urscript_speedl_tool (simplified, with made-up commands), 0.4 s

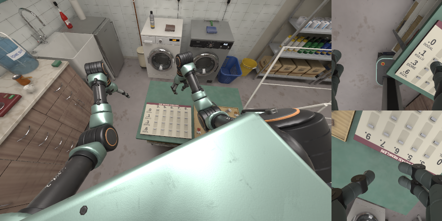R 93 591 498, 0 100 0, -91 0 -41, 34, tips 0 -27 146, 12 25 147, -12 25 147. L -313 578 407, 0 100 0, 91 0 41, 126, tips 0 75 145, 12 -74 147, -12 -74 147. Base. Head -24 60. Camera 829, 0 87 50, 100 0 0

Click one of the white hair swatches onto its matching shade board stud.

right: speedl(in_tool([0.118, -0.070, 0.154, 0.00, 0.01, -0.42]), a=5)
right: rq_move(185)
right: set_thumb([0.000, 0.000, 0.000])
right: set_index([0.000, 0.000, 0.000])
right: set_middle([0.000, 0.000, 0.000])
left: speedl(in_tool([0.000, 0.000, 0.000, 0.00, 0.00, 0.00]), a=5)
left: rq_move(0)
left: set_thumb([0.000, 0.000, 0.000])
left: set_index([0.000, 0.000, 0.000])
left: set_middle([0.000, 0.000, 0.000])
set_base([0.000, 0.000, 0.000])
set_head([0.00, 0.00])
